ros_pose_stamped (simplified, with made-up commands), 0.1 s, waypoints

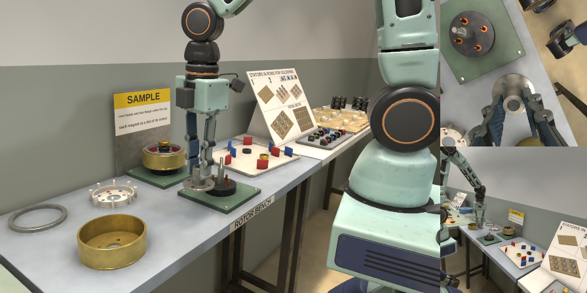R 382 73 114, 0 0 -100, -94 34 0, 27. Base. Camera 61 640 358, 42 -86 -29, -89 -45 4
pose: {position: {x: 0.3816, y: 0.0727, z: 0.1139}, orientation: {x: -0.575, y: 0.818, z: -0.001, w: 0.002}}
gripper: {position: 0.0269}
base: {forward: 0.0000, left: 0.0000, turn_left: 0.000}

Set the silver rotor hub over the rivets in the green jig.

pose: {position: {x: 0.3905, y: -0.0122, z: 0.1539}, orientation: {x: -0.552, y: 0.834, z: -0.001, w: 0.001}}
gripper: {position: 0.0160}
base: {forward: 0.0000, left: 0.0004, turn_left: 0.000}
